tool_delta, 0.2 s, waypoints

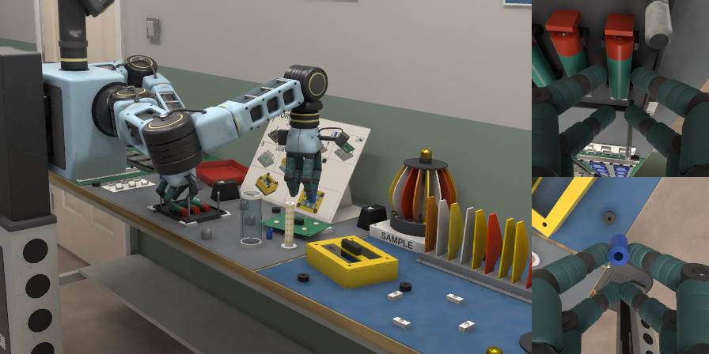R 84 395 1365, 1 100 0, -32 0 -95, 9, tips 19 -14 130, 19 11 130, -19 5 130, -19 -6 130. L -237 567 1823, -20 90 38, -76 10 -64, 18, tips 18 16 130, 19 -18 131, -19 -12 129, -19 11 129. Base. Camera 604, 1 26 97, 100 -2 0

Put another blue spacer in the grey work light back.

R484491482500499522491t500514494i500478488m500480488r500520488 L481491477496500502502t501502501i500500500m500494502r500506501 B500500500
